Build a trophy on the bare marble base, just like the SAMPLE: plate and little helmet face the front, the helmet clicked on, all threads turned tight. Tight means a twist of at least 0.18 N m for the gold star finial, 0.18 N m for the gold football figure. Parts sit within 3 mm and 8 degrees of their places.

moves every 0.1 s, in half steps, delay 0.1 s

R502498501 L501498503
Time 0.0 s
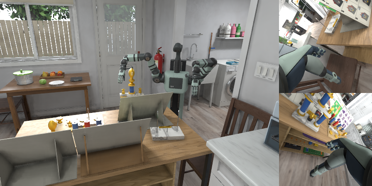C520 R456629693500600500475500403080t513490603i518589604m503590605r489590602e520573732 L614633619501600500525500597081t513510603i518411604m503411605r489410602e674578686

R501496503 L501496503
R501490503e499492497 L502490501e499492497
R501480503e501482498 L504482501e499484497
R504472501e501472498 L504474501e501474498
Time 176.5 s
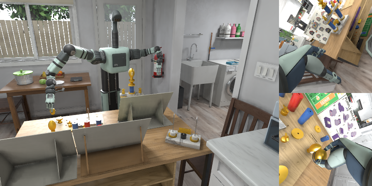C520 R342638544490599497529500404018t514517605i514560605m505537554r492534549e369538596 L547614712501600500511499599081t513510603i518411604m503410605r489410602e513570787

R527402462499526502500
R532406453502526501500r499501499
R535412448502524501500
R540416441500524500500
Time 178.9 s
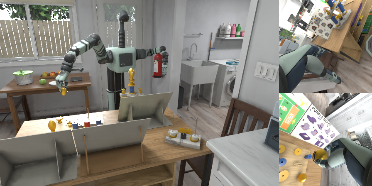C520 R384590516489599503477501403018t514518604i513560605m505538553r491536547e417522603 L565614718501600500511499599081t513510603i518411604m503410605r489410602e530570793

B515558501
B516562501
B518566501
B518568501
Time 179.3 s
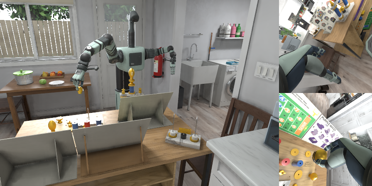C520 R407591524489599503477501403018t514518604i513560605m505538553r491536547e440522612 L588614727501600500511499599081t513510603i518411604m503410605r489410602e554570801

B518569501
Rt502534487 B519571501
R497498503 B519572501
B519571501
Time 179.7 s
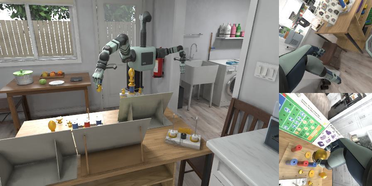C520 R436590534489599503477501403018t514518604i513560605m505538553r491536547e469522621 L617614737501600500510500599081t513510603i518411604m503410605r489410602e582570811

B518570501
B518568501
B517565501
B517563501
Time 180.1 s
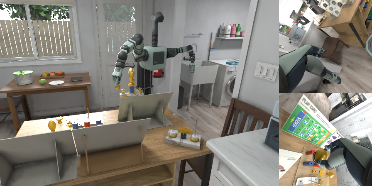C520 R466590544489599503478500403018t513518604i513560605m505538553r491536547e498522631 L646614748500600500510500599081t513510603i518411604m503410605r489410602e610570822

B515559501
B514554500
B513549500
B512544500
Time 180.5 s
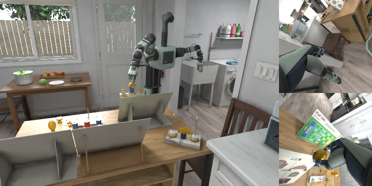C520 R491590552489599503478500403018t513518604i513560605m505538553r491536547e522522640 L670614757500600500510500600081t513510603i518411604m503410605r489410602e634570831

B510538501
B508532501
B507525501
B505518500
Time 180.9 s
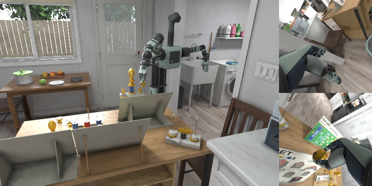C520 R508590558489599503478500402018t513518604i513560605m505538553r491536547e539522645 L686614762500600500510500600081t513510603i518411604m503410605r489410602e650570836

B503512500
B502505500
B506502501
B515502502
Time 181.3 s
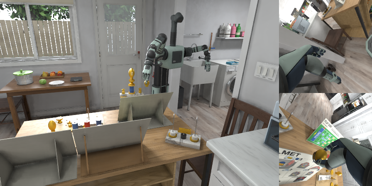C520 R513590560489599503478500402018t513518604i513560605m505538553r491536547e544522647 L692614764500600500510500600081t513510603i518411604m503410605r489410602e656570838

B527505503
B537508504
B545510506
B551511507
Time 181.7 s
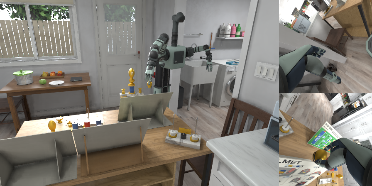C520 R520590553489599503479500402018t513518604i513560605m505538553r491536547e552522640 L697614759501600500509500600081t513510603i518411604m503410605r489410602e662570832

B556511507
B558512507
B558512507
B556512507
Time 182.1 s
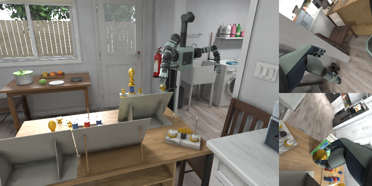C520 R542590535489599503481501402018t513518604i513560605m505538553r491536547e571522623 L715614744501600500507500600081t513510603i518411604m503410605r489410602e678570817

B553511507
B547510506
B539508505
B530506504
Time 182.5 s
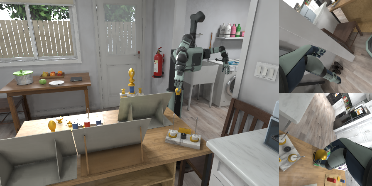C520 R564591518488599503483501402018t513518604i513560605m505538553r491536547e590522608 L732614731500600501505499600081t513510603i518411604m503410605r489410602e692570804

B519504502
B508502501
hold
hold
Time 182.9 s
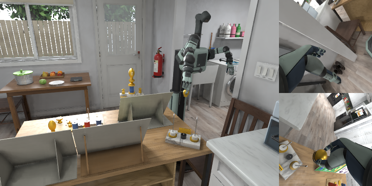C520 R572591512488599503483501401018t513518604i513560605m505538553r491536547e598522602 L739614726500600501504499600081t513510603i518411604m503410605r489410602e698570799

hold
hold
hold
hold
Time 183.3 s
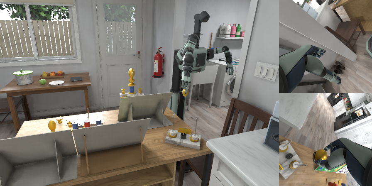C520 R571590513489599502483500401018t513518604i513560605m505538553r491536547e598522602 L738614727501600500504500600081t513510603i518411604m503410605r489410602e699570799

hold
hold
R501538498
R507578490
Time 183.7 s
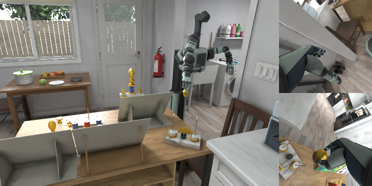C520 R571590512489599502483501401018t513518604i513560605m505538553r491536547e598522602 L738614726501600500504500600081t513510603i518411604m503410605r489410602e699570799

R508602488 L501500498
R506602489
R502602494500498500500
R501600498
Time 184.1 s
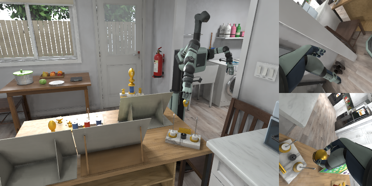C520 R573609510489599503483501401018t513518604i513560605m505538553r491536547e599532596 L739614726501600501504499600081t513510603i518411604m503410605r489410602e699570798

R501600498
R503600497
R504600495
R503600497
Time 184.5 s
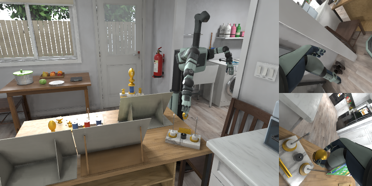C520 R574631509489599503484501401018t513518604i513560605m505538553r491536547e598546590 L738614727501600500504500600081t513510603i518411604m503410605r489410602e699570798

R501590498
R500576500
R499544502498498499500
hold
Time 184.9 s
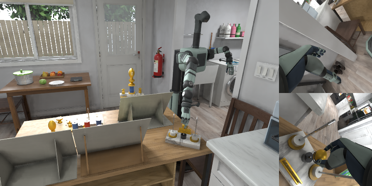C520 R574650508489599503484501401018t513518604i513560605m505538553r491536547e596563588 L738614726501600500504500600081t513510603i518411604m503410605r489410602e699570798

hold
hold
hold
hold
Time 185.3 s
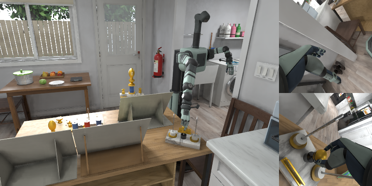C520 R574652508489599502485501401018t513518604i513560605m505538553r491536547e596564588 L738614726501600500504500600081t513510603i518411604m503410605r489410602e699570798

R500500500
R502498501
hold
hold
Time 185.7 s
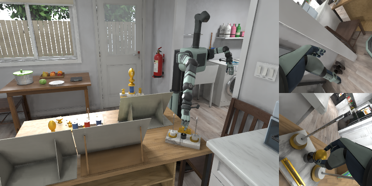C520 R575652508489599502485501401018t513518604i513560605m505538553r491536547e596565588 L738614726501600500504500600081t513510603i518411604m503410605r489410602e699570798

hold
R497502503
R497506503
R494508505499502497500
R495510503
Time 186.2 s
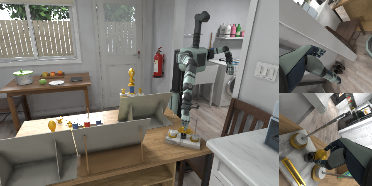C520 R574653508489599502485501401018t513518604i513560605m505538553r491536547e596565588 L738614726501600500504500600081t513510603i518411604m503410605r489410602e699570798

R497510503
R499510502
R499510504t504534486
R497510503
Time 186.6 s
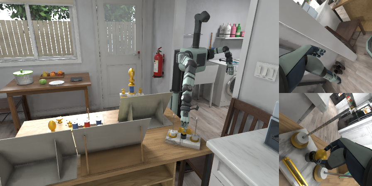C520 R574656508490599502484500401018t513518604i513560605m505538553r491536547e595567588 L738614726501600500504500600081t513510603i518411604m503410605r489410602e699570798

R499506502
R499504502
R499500502
hold
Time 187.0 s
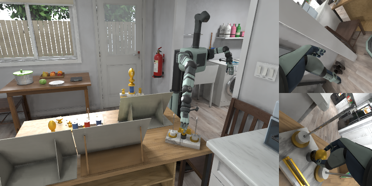C520 R574657508490599502484500401018t513518604i513560605m505538553r491536547e595569588 L738614726501600500504500600081t513510603i518411604m503410605r489410602e699570798

hold
R499500502
R499506502
R499510502
R499514502
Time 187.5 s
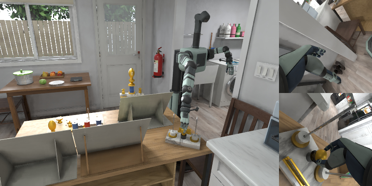C520 R574657508490599502484500401018t513518604i513560605m505538553r491536547e595569588 L738614726501600500504500600081t513510603i518411604m503410605r489410602e699570798

R497518501
R497522503
R497524503
hold
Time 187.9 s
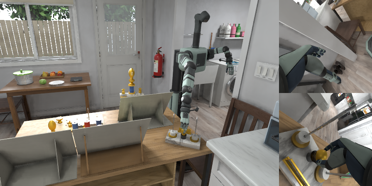C520 R574658508490599501484499401018t513518604i513560605m505538553r491536547e594571588 L739614727500600500504500600081t513510603i518411604m503410605r489410602e699570798

hold
R497518503t502525493i503476492
R497516503t501507499i501493499
R497514503t500499500i501500500
R497512503i501501500
